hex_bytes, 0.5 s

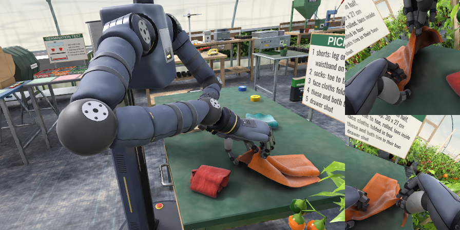R 228 372 588, 30 93 21, 95 -28 -12, 1, tips 15 37 125, 22 53 126, 3 53 126, -13 47 121, -28 49 109. L 206 476 682, 20 93 -30, -95 26 19, 29, tips 16 -25 124, 21 -69 126, 4 -69 126, -13 -70 122, -27 -71 109. Base. Camera 1317, -3 38 92, 100 9 0

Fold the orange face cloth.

800800800800800800FFF80080080080080080080080080080080080080080080080381A81D6CD7EA7CDAF9800800800800800800800800800800800800800800800800800800
